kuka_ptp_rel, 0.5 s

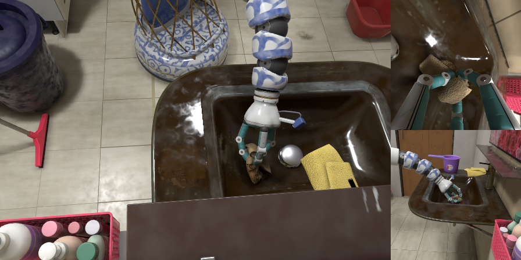R joints 39 9 -10 13 -54 -13 108, 789 -623 784, 44 -64 -63, -53 -75 39, 11, tips 0 -10 145, 11 4 146, -13 12 146. Torso joints 720. Camera 786 -920 1489, -21 33 -92, 76 65 6

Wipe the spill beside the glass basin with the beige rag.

PTP_REL {A1 7.28, A2 -3.05, A3 -4.68, A4 6.68, A5 10.37, A6 -2.90, A7 -28.94}
GRIP(21.3)
SET_thumb({thumb_x 0.0, thumb_y 8.3, thumb_z -7.3})
SET_index({index_x -9.2, index_y -6.1, index_z -12.1})
SET_middle({middle_x 10.4, middle_y -5.2, middle_z -11.3})
SET_torso({t1 -0.8})
